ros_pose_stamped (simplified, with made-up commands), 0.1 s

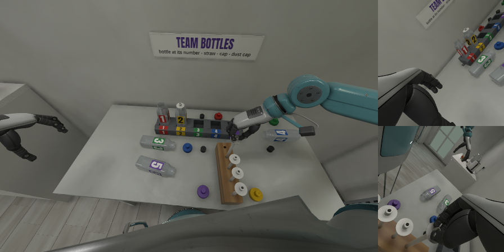R 341 -229 242, 1 0 -100, 26 97 0, 6, tips 16 36 124, 21 57 125, 4 56 126. L 397 373 293, 0 0 -100, -90 43 0, 85, tips 15 3 124, 21 -97 125, 4 -97 125. Base. Camera 127 -13 622, 61 -11 -78, -18 -98 0
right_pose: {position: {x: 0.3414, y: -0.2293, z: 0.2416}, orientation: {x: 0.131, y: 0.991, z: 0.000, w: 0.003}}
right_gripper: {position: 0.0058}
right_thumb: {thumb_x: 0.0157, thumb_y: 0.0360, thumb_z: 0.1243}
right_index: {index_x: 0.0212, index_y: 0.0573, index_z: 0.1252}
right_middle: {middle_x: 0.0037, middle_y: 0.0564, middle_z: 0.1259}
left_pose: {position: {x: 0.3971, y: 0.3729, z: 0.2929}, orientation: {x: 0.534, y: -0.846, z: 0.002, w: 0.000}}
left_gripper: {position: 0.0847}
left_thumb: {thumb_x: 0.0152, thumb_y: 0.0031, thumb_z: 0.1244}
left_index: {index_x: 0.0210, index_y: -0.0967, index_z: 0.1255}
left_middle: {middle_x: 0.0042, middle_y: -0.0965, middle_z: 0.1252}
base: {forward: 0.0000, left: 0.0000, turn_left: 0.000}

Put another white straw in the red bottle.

right_pose: {position: {x: 0.3530, y: -0.2151, z: 0.2836}, orientation: {x: 0.131, y: 0.991, z: 0.000, w: 0.002}}
right_gripper: {position: 0.0000}
right_thumb: {thumb_x: 0.0167, thumb_y: 0.0470, thumb_z: 0.1213}
right_index: {index_x: 0.0202, index_y: 0.0513, index_z: 0.1232}
right_middle: {middle_x: 0.0040, middle_y: 0.0521, middle_z: 0.1238}
left_pose: {position: {x: 0.3972, y: 0.3730, z: 0.2928}, orientation: {x: 0.534, y: -0.846, z: 0.002, w: 0.000}}
left_gripper: {position: 0.0845}
left_thumb: {thumb_x: 0.0155, thumb_y: 0.0028, thumb_z: 0.1248}
left_index: {index_x: 0.0210, index_y: -0.0968, index_z: 0.1255}
left_middle: {middle_x: 0.0042, middle_y: -0.0971, middle_z: 0.1252}
base: {forward: -0.0002, left: -0.0001, turn_left: 0.000}
